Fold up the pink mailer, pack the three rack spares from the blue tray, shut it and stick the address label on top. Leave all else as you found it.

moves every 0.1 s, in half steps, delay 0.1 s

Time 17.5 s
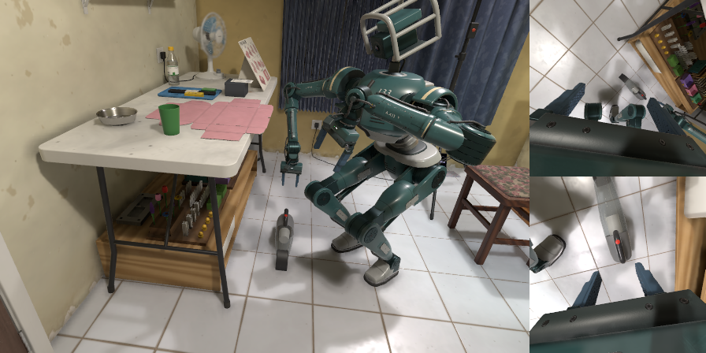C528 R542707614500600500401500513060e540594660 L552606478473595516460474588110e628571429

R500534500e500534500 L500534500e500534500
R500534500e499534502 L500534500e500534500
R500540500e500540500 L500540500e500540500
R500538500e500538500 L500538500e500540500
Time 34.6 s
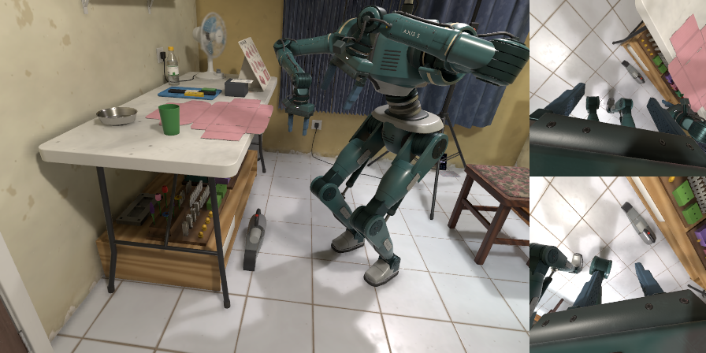C528 R540610567500600500421500561060e522537638 L552555478473595516460474588110e627520429

R513402445501522498500
R512400447501522498500
R512400447500524500500
R513398445500524500500e482450437 Le500502500
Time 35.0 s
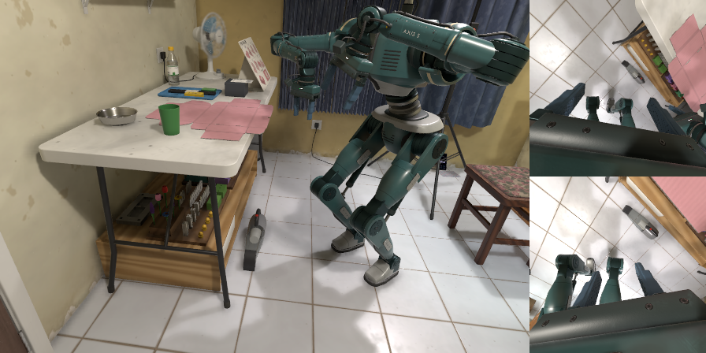C528 R542589555500600500432500573060e516530626 L552555478473595516460474588110e627520429

R513398445499522498500e486446436 Le500504500
R513402445499522498500e492444440
R512404447500522500500e497446437
R511406451500520500500 Le502492501
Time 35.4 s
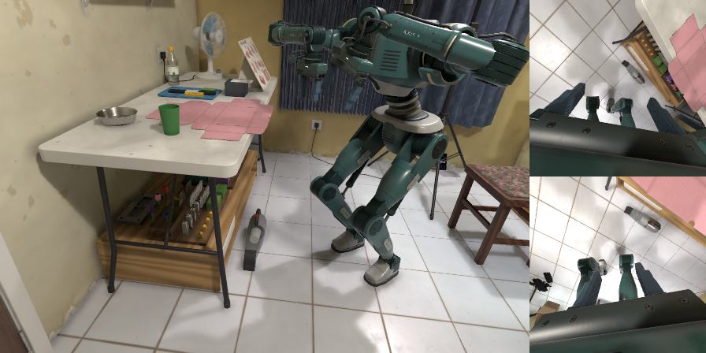C528 R545570545500600500444500583060e514521616 L552556478473595516460474588110e627521429

R509424459500516500500
R506444471500512500500
R504470485
R502490494
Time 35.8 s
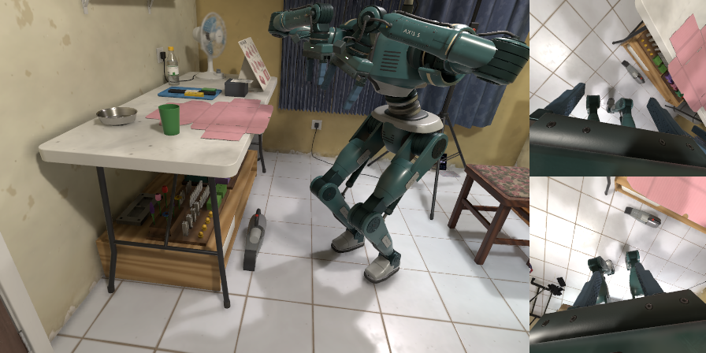C528 R546555537500600500453499588060e515512605 L552555478473595516460474588110e628520429

hold
hold
B501499497
B505497488
B510495474
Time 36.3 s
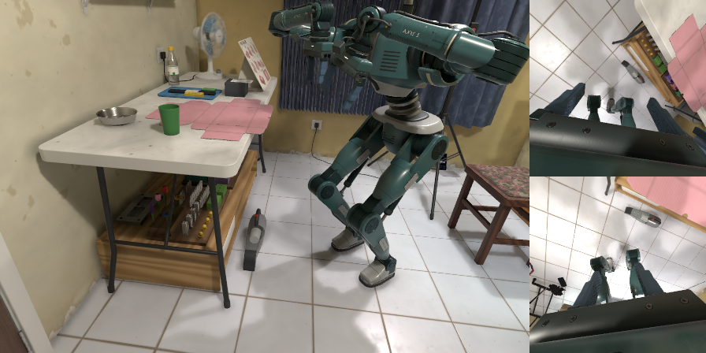C528 R545555538499600500455499589060e515511606 L550555479473595516461474588110e625520429

B515492460
L498500500 B520489449
B524486439
B526484432
